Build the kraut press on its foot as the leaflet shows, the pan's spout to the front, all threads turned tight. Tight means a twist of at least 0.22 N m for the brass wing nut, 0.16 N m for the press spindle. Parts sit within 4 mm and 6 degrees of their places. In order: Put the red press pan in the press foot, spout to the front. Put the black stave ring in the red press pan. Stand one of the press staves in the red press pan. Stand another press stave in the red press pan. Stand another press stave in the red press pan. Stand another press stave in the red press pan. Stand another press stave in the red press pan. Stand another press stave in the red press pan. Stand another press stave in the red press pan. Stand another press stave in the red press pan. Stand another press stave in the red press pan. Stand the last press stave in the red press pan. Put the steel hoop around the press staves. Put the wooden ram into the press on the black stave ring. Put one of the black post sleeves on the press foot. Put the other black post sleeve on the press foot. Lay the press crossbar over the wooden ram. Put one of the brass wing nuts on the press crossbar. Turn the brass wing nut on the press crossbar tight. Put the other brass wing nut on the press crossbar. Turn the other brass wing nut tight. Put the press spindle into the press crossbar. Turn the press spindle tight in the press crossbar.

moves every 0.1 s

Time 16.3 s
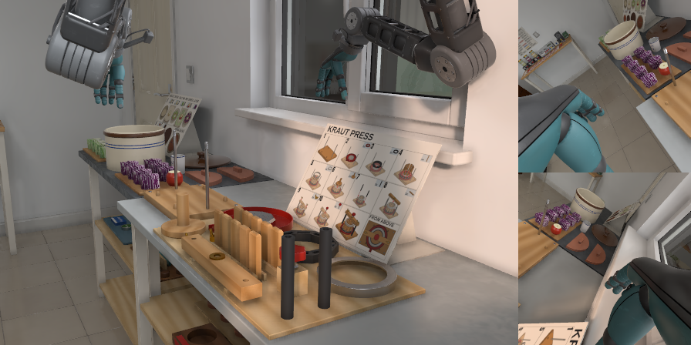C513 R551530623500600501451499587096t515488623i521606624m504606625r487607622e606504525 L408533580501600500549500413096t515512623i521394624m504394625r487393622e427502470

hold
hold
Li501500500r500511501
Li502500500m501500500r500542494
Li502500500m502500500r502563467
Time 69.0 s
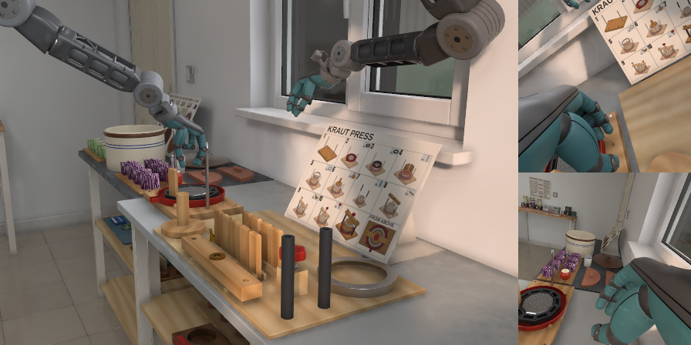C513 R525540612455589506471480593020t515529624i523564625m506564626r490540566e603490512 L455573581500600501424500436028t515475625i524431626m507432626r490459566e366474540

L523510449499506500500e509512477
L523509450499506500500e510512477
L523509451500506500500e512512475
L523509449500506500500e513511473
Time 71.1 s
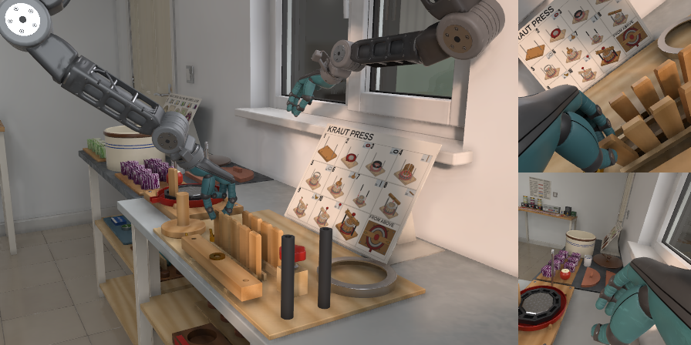C513 R525540612455589506471480593020t515529624i523564625m506564626r490540566e603490512 L477592536500600500413500450011t515467625i524441626m507440626r490459566e385488512

Lt500495500i500507500m500506500
Lt500499499i500503499m500502499
Lt500493498i499504498m499503498
Lt501487495i498505497m499505497r500500497
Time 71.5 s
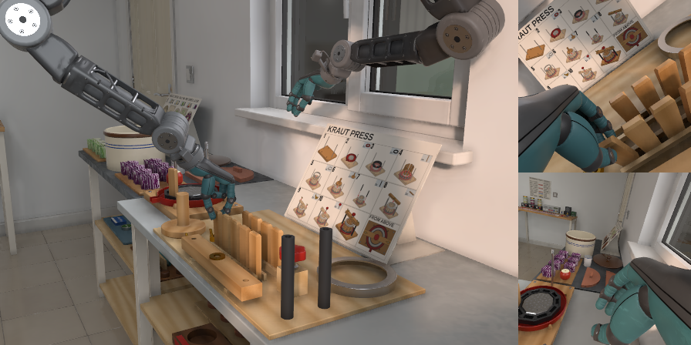C513 R525540612455589506471480593020t515529624i523564625m506564626r490540566e603490512 L477592536500600500413500450008t515467625i524444626m506443626r490459566e385488512

Lt502483494i498507497m499507497
Lt502484495r500500497
Li499508497r500500497
hold
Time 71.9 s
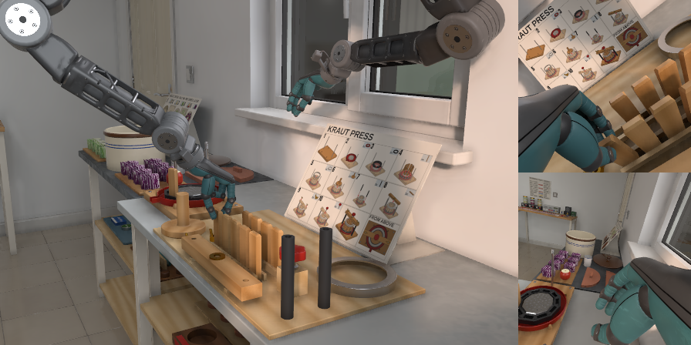C513 R525540612455589506471480593020t515529624i523564625m506564626r490540566e603490512 L477592536500600500413500450007t515465624i524443625m506443625r490459561e385488512

L500498500r500500497
L500492500
L500482500r500499497
L499467500
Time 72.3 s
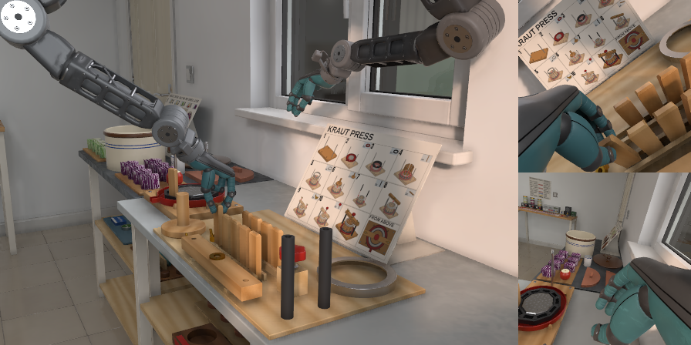C513 R525540612455589506471480593020t515529624i523564625m506564626r490540566e603490512 L477587536500600500413500450007t515465624i524443625m506443626r490459558e383487512

L500455500
L499451503r500499498e477483510
L498454508500501500500e478485515
L493467523501502500500e481489525
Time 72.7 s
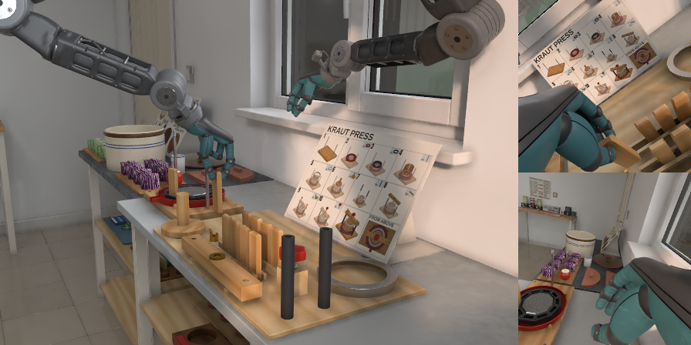C513 R525540612455589506471479593020t515529624i523564625m506564626r490540566e603490512 L476567538500600500413500451007t515465624i524443625m506443626r490457556e374480516

L490480536500503500500
L487489548500504500500
L485492553500504500500
L484493555500504500500
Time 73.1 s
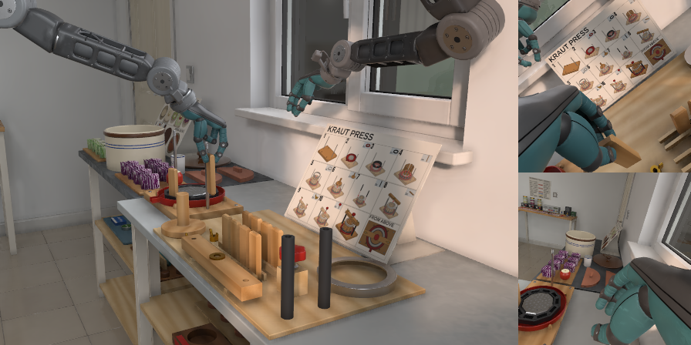C513 R525540612455589506471479593020t515529624i523564625m506564626r490540566e603490512 L470563558500600500410500456007t515465624i524443625m506443626r490457556e368476532

L484493555500505500500
L483493554500505500500
L482493553500504500500
L482493553500504500500
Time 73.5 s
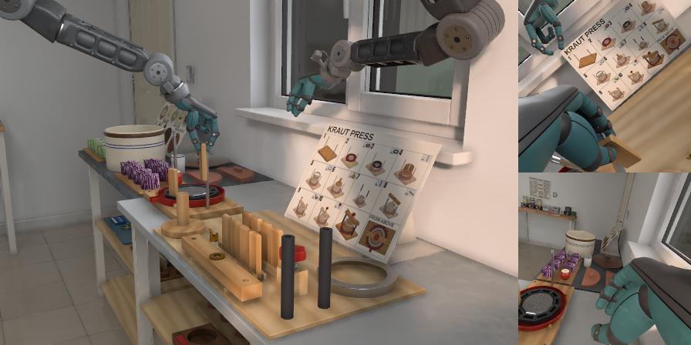C513 R525540612455589506471479593020t515529624i523564625m506564626r490540566e603490512 L462560581500600500407500462007t515465624i524443625m506443626r490457556e364469550

L481494552500504500500
L480494552500504500500
L479494551499505500500
L478495551499505500500
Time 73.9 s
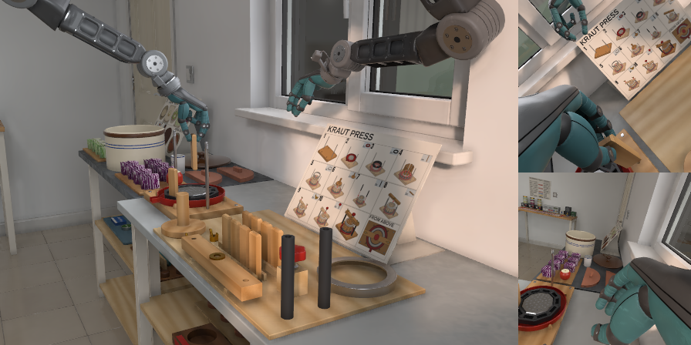C513 R525540612455589506471479593020t515529624i523564625m506564626r490540566e603490512 L453558603499600500405500469007t515465624i524443625m506443626r490457556e363461563

L475497551500504500500
L472498548500504500500
L468498545500504500500
L465499541500504499500
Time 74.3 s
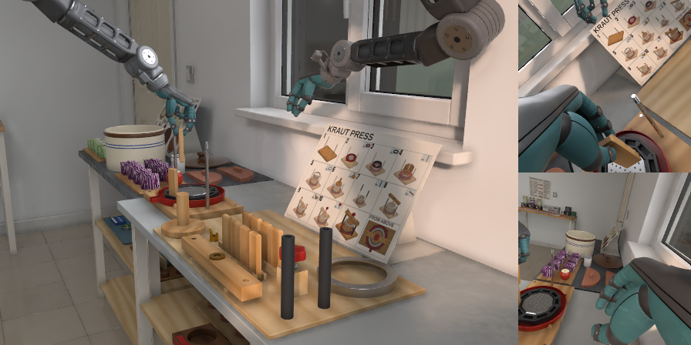C513 R525540612455589506471479593020t515529624i523564625m506564626r490540566e603490512 L441557623499600500403500474007t515465624i524443625m506443626r490457556e364456570

L464502536500504499500
L472514526500503500500
L482528516500502500500
L492541507
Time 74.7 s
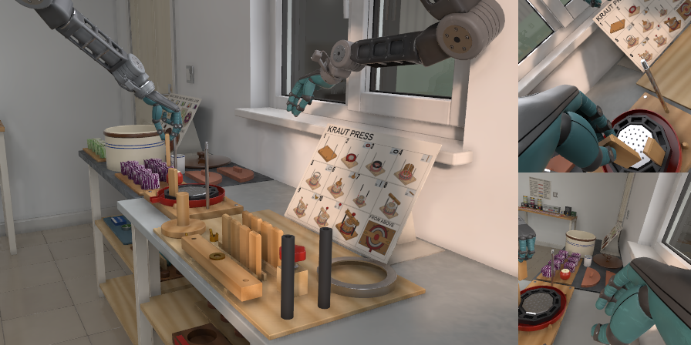C513 R525540612455589506471480593020t515529624i523564625m506564626r490540566e603490512 L430565632500600500402500478007t515465624i524443625m506443626r490457556e366460572

L497547502
L500539499
L501526499e513515503
L499512500
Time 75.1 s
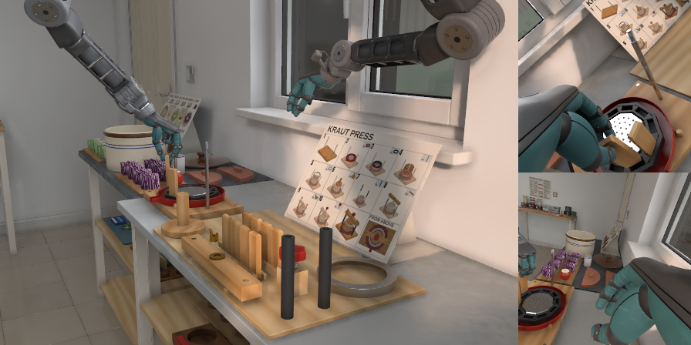C513 R525540612455589506471480593020t515529624i523564625m506564626r490540566e603490512 L430580632500600500402500478007t515465624i524443625m506443626r490457556e374471572

L500504501
hold
hold
hold
L501501500501499501500
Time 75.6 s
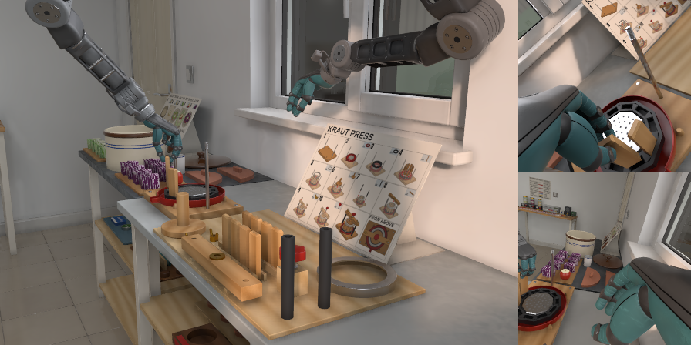C513 R525540612455589506471480593020t515529624i523564625m506564626r490540566e603490512 L430580632500600500403500478007t515465624i524443625m506443626r490457556e374471573

L501502500501498501500
L501504499501499501500
L500505499
L501505500
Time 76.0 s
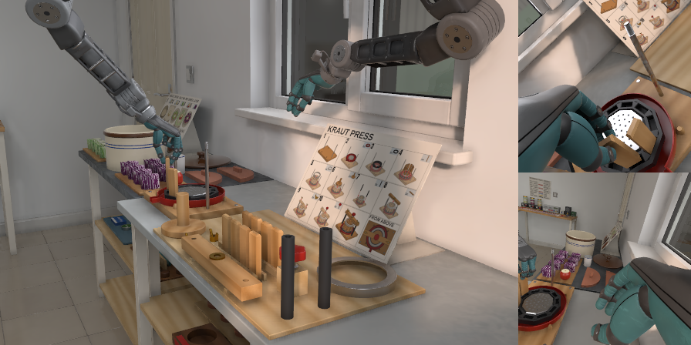C513 R525540612455589506471480593020t515529624i523564625m506564626r490540566e603490512 L430581632499600502403499476007t515465624i524443625m506443626r490457556e375472573

L501505500
L500505500
L500505500
L500505501
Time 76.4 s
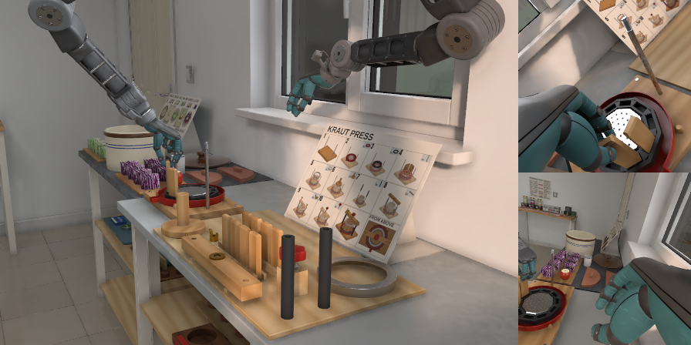C513 R525540612455589506471480593020t515529624i523564625m506564626r490540566e603490512 L430584632499600502403499476007t515465624i524443625m506443626r490457556e376473573

L500505500
L500505500
L500505500
L500506500
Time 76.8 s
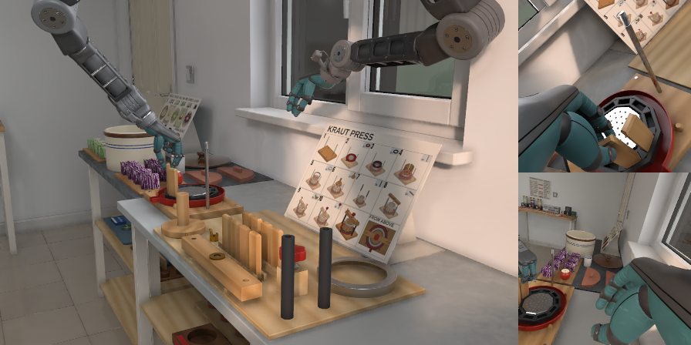C513 R525540612455589506471480593020t515529624i523564625m506564626r490540566e603490512 L430586632499600502403499476007t515465624i524443625m506443626r490457556e378475573

L499506500
L500505500
L500505500
L500504500
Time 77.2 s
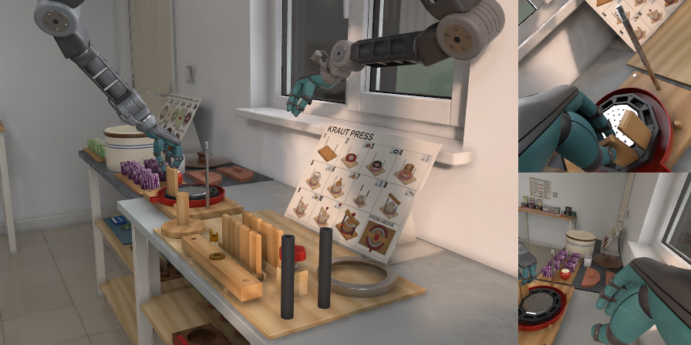C513 R525540612455589506471480593020t515529624i523564625m506564626r490540566e603490512 L430588632499600502403499476007t515465624i524443625m506443626r490457556e379477573

L500503500
L500500499
hold
hold
